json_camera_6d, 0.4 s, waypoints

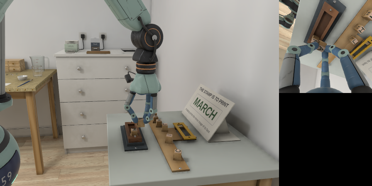R 17 81 682, -1 96 28, 99 -3 16, 10, tips 0 -28 146, 5 2 146, -5 2 146. Base. Camera 351, 2 -96 -28
{"arm": {"position": [0.017, 0.081, 0.682], "rotation": [-0.165, -0.282, 0.945, 0.986, -0.034, 0.162], "gripper": 0.010, "thumb": [0.000, -0.028, 0.146], "index": [0.005, 0.002, 0.146], "middle": [-0.005, 0.002, 0.146]}, "base": [0.000, 0.000, 0.000]}

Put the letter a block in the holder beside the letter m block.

{"arm": {"position": [-0.006, 0.092, 0.698], "rotation": [-0.165, -0.286, 0.944, 0.986, -0.029, 0.164], "gripper": 0.014, "thumb": [0.000, -0.015, 0.141], "index": [-0.013, -0.008, 0.134], "middle": [0.013, -0.008, 0.134]}, "base": [0.000, 0.000, 0.000]}
